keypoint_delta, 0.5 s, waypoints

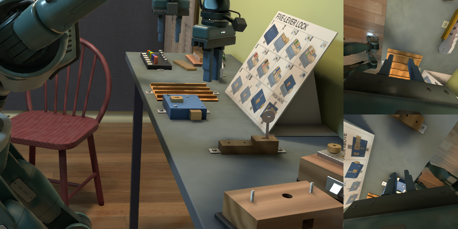R 111 301 1328, 1 100 -1, -66 0 -75, 20. L 6 290 1779, 0 100 1, 99 0 16, 41. Base. Camera 438, 2 29 96, 100 -5 0

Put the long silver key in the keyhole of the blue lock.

R576500412483501511530501491 L500500500500500500500500500 B499500500
